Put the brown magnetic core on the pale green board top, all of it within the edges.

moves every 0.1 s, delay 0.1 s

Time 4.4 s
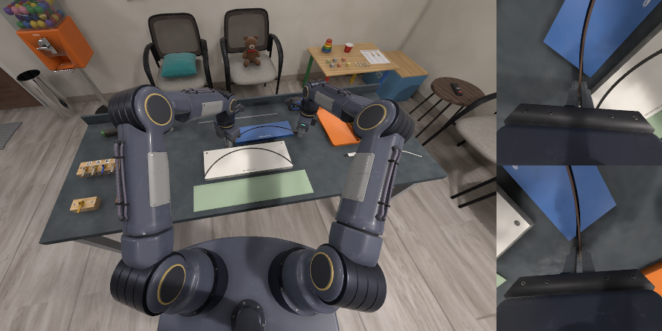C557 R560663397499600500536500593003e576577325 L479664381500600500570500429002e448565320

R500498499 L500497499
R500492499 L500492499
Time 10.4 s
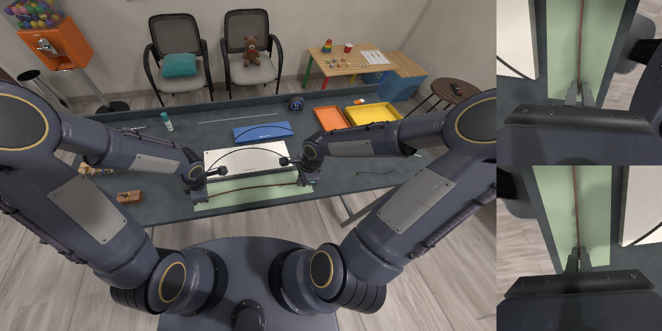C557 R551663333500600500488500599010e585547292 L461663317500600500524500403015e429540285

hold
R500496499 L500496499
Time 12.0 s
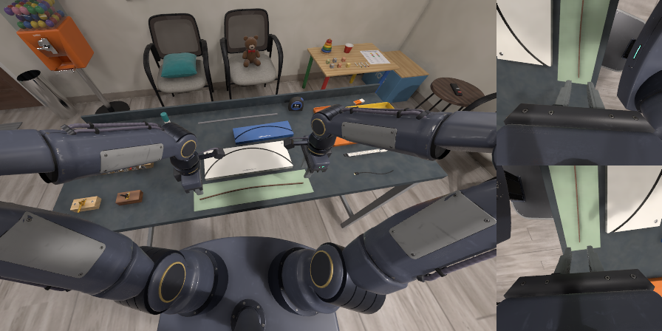C557 R551640333500600500488500599030e584540276 L461641317500600500524500403029e424535265

hold
hold
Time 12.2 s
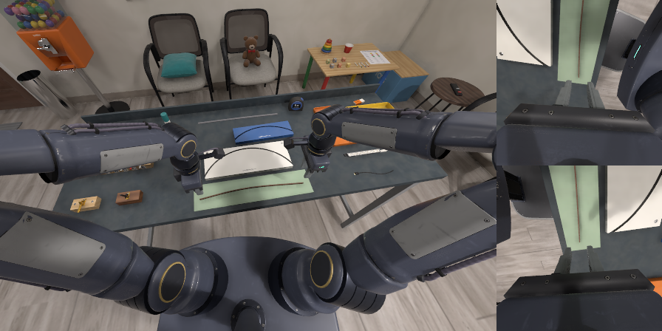C557 R551641333500600500488500599030e584540276 L461641317500600500524500403029e424535265

hold
hold
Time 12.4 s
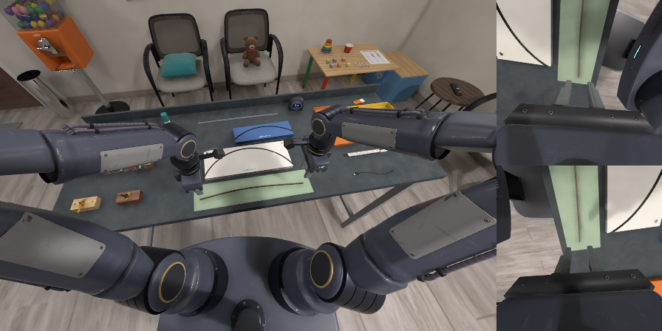C557 R551641333500600500488500599030e584540276 L461641317500600500524500403029e424535265

done
